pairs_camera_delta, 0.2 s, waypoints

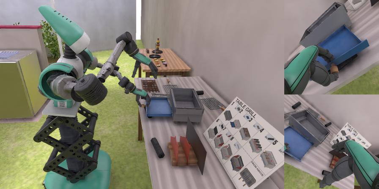R 11 -104 982, -2 89 45, 100 -2 9, 96, tips 15 -12 123, 21 106 124, 4 106 125, -13 107 122, -28 104 102. L 14 75 1282, 17 87 46, -98 17 4, 32, tips 14 -23 124, 24 -70 126, 7 -70 126, -10 -43 56, -22 -42 51. Base. Camera 709, 2 -89 -45

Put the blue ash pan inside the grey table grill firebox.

R: position x=-1 y=+0 z=+0 | L: position x=+13 y=+2 z=-8 rotation rx=+0.6 ry=-0.5 rz=-1.4 grip=-15 thumb thumb_x=+5 thumb_y=-37 thumb_z=-14 index index_x=-3 index_y=+21 index_z=-7 middle middle_x=-2 middle_y=+22 middle_z=-10 ring ring_x=+0 ring_y=+0 ring_z=+0 little little_x=+0 little_y=+0 little_z=+0 | base forward=+1 left=+0 turn_left=+0.0
